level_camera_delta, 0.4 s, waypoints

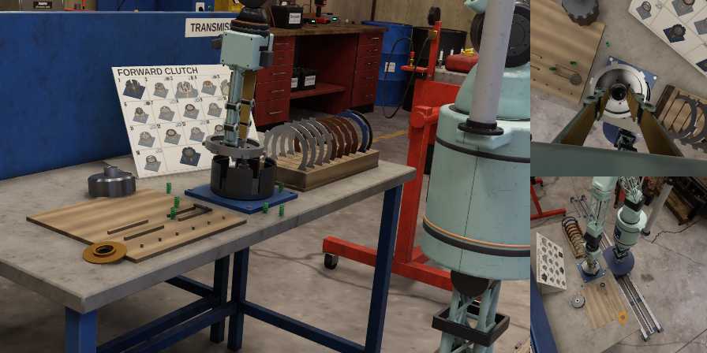R -38 384 1752, -6 100 1, 37 2 93, 44. Camera 535, 2 27 96, 100 -8 0

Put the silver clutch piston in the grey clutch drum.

R525521515501499498491
